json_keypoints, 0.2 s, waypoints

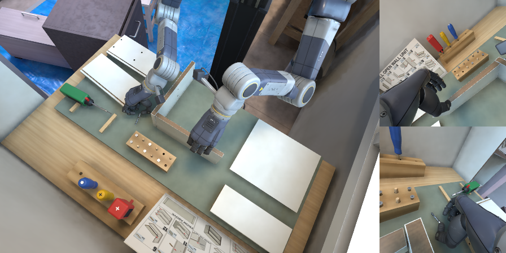R 498 -225 50, 24 10 -97, 48 -87 3, 10, tips 17 29 107, 18 65 108, 6 43 74, -9 40 66, -21 39 59. L 540 31 196, -5 2 -100, -96 27 6, 33, tips 15 -23 124, 21 -71 125, 4 -71 125, -13 -71 122, -27 -74 109. Base. Camera 762 39 840, -35 -7 -93, -38 92 7
{"right": {"points": [469.4, -237.0, 165.7, 491.0, -211.7, 49.5, 505.4, -237.7, 50.3], "thumb": [17.4, 29.3, 106.7], "index": [17.7, 65.1, 107.7], "middle": [6.4, 43.0, 73.7], "ring": [-9.5, 39.9, 66.3], "little": [-21.0, 39.1, 59.5]}, "left": {"points": [546.6, 29.2, 315.6, 514.5, 38.3, 197.3, 565.7, 24.0, 194.3], "thumb": [15.5, -22.8, 124.1], "index": [21.0, -71.1, 125.3], "middle": [3.9, -70.9, 125.4], "ring": [-12.8, -70.9, 121.5], "little": [-27.2, -73.6, 109.1]}, "base": [0.0, 0.0, 0.000]}

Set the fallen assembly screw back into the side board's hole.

{"right": {"points": [467.7, -233.3, 163.8, 493.5, -209.8, 48.0, 502.6, -239.0, 48.1], "thumb": [17.5, 29.1, 106.3], "index": [17.5, 65.8, 107.9], "middle": [6.4, 43.3, 73.2], "ring": [-9.6, 41.0, 64.8], "little": [-21.5, 40.1, 58.1]}, "left": {"points": [547.3, 28.0, 316.1, 515.2, 37.1, 197.8, 565.9, 23.3, 194.7], "thumb": [15.5, -22.6, 124.1], "index": [21.9, -71.5, 125.3], "middle": [3.1, -70.0, 125.2], "little": [-27.7, -73.2, 109.3]}, "base": [0.0, 0.3, 0.000]}
